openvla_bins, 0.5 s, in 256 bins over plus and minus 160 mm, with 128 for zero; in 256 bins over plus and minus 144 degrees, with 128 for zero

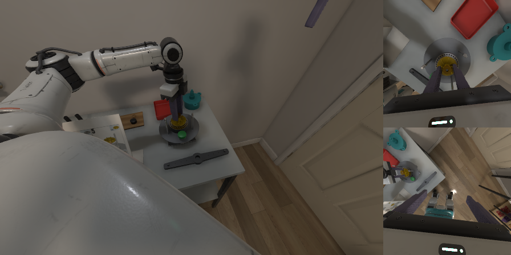R 237 -133 160, 0 67 74, 82 43 -38, 128. L -63 -58 578, 0 67 74, 38 -69 62, 37. Base. Head 35 48. Camera 1364, 0 -67 -74

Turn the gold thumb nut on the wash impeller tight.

128 128 128 128 128 128 255 128 128 128 128 122 121 29 128 128 128 128 128
